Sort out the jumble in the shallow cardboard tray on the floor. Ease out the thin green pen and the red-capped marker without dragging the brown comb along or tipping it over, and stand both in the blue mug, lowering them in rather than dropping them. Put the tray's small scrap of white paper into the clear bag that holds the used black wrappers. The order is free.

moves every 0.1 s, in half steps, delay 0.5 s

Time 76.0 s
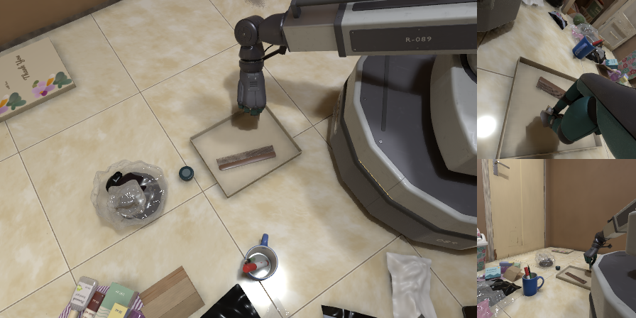C567 R517714381498600504505504400000t515542619i517555621m507532570r492528565l483531556e534653399

R414464448504526511500
R414468448504526511500
R412470447505528509500
R412472447505528509500
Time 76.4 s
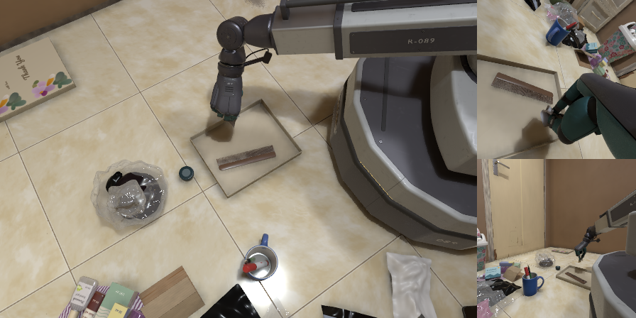C567 R499704371494599509486508401000t515542619i517555621m507532570r492529564l483531556e525644389

R410474446504528511500
R410478446504526511500
R409482445505526509500
R409484445505528509500
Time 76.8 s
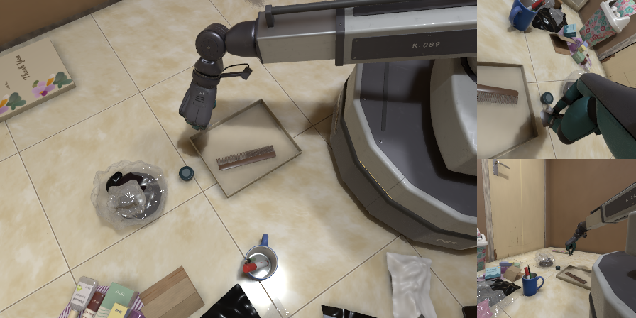C567 R480697360491599515467511406000t515542619i517555621m507532570r492529564l483531556e514637377

R409488445506528512500
R409490445506528512500
R408492446507528510500
R406494445505528509500
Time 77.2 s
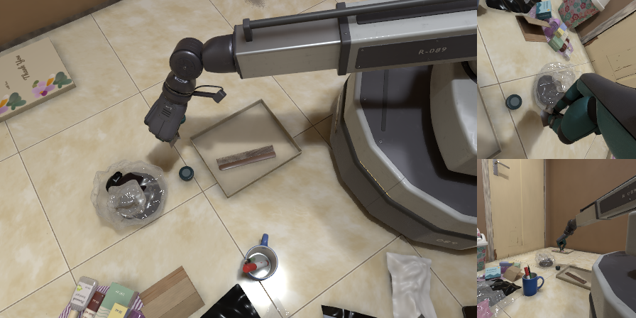C567 R461691349489597521448512415000t515542619i517555621m507532570r492529564l483531556e502633363

R427498457504522508500
R466498479
R492500494
R499500502500500503500
